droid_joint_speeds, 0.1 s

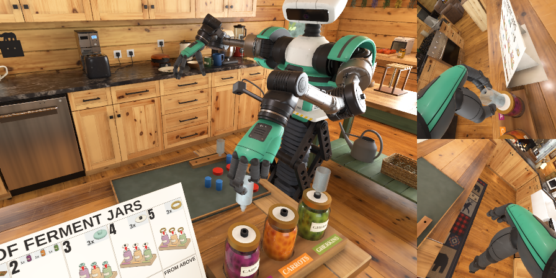R joints 93 64 -72 121 -110 88 -122, 432 -214 1272, 0 -1 -100, 100 -7 0, 96, tips 15 -12 123, 21 106 124, 4 106 125, -13 107 122, -28 104 102. L joints 71 31 -23 47 27 -78 13, 651 429 1206, 0 -1 -100, -94 -34 1, 28, tips 15 -24 124, 24 -67 125, 7 -67 125, -10 -43 56, -22 -42 51. Torso joints 420. Base. Camera 966 781 1547, -47 -75 -46, -85 53 1

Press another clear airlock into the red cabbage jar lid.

[0.00, 0.00, 0.00, 0.01, 0.00, 0.00, 0.01, 0.00, 0.000, 0.000, 0.000, 0.000, 0.000, 0.000, 0.000, 0.000, 0.000, 0.000, 0.000, 0.000, 0.000, 0.000, 0.000, -0.15, 0.02, 0.04, -0.02, -0.02, 0.14, 0.07, 0.87, 0.000, 0.000, 0.000, 0.000, 0.000, 0.000, 0.000, 0.000, 0.000, 0.000, 0.000, 0.000, 0.000, 0.000, 0.000, 0.000, 0.000, 0.000, 0.00]
